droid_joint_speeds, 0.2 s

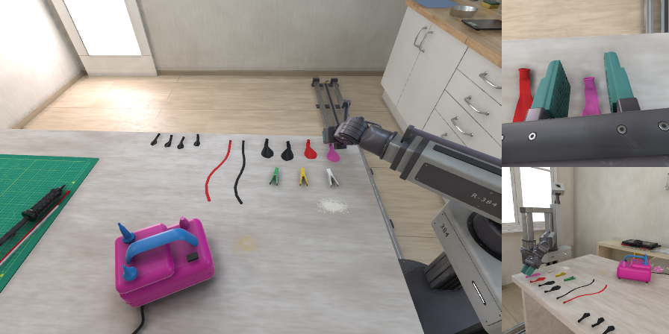R joints 39 12 12 -37 -58 -125, 396 -398 38, 9 -72 -68, -99 -12 0, 38. Torso joints 443. Base. Camera 631 351 617, 6 -71 -70, -100 -6 -2

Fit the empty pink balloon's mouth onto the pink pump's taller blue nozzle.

[0.00, 0.000, 0.000, 0.00, 0.00, 0.00, 0.60, -0.016, 0.000, 0.000, 0.00]
